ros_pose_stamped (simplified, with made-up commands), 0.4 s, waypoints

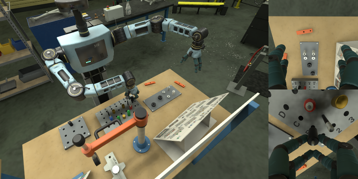R 375 134 82, -11 13 -98, -76 -64 0, 15, tips 19 -16 130, 19 15 131, -19 5 127, -19 -6 127. L 496 551 250, 0 0 -100, 100 0 0, 112, tips 19 66 131, 19 -66 131, -19 -66 131, -19 66 131. Base. Camera 939 -170 862, -58 33 -74, 54 84 -5
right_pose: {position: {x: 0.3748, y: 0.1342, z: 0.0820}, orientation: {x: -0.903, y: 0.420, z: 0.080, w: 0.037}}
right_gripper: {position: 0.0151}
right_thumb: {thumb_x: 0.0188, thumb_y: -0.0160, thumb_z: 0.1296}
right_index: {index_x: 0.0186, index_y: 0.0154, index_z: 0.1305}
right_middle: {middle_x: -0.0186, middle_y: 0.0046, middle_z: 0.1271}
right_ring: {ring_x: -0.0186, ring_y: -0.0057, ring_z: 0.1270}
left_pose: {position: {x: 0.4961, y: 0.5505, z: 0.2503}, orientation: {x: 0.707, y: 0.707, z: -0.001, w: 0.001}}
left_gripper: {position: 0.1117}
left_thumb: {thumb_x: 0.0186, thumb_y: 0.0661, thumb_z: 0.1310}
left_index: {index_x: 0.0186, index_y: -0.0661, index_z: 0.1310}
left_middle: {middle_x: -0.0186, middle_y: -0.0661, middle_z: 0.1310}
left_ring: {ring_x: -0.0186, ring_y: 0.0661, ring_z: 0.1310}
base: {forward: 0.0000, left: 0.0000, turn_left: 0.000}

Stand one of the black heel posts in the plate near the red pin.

right_pose: {position: {x: 0.3754, y: 0.1334, z: 0.0800}, orientation: {x: -0.903, y: 0.420, z: 0.079, w: 0.038}}
right_gripper: {position: 0.0004}
right_thumb: {thumb_x: 0.0188, thumb_y: 0.0024, thumb_z: 0.1213}
right_index: {index_x: 0.0186, index_y: -0.0138, index_z: 0.1137}
right_middle: {middle_x: -0.0186, middle_y: -0.0148, middle_z: 0.1155}
right_ring: {ring_x: -0.0186, ring_y: 0.0137, ring_z: 0.1154}
left_pose: {position: {x: 0.4960, y: 0.5505, z: 0.2504}, orientation: {x: 0.707, y: 0.707, z: -0.001, w: 0.001}}
base: {forward: -0.0002, left: 0.0001, turn_left: 0.000}
